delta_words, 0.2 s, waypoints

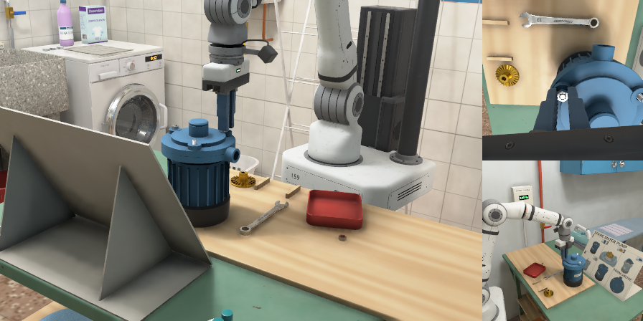R -21 294 991, 0 100 0, -42 0 -91, 12. Base. Camera 493, 1 35 94, 100 -3 0

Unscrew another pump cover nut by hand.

R right 0 ccw 32 close 12 B500500500
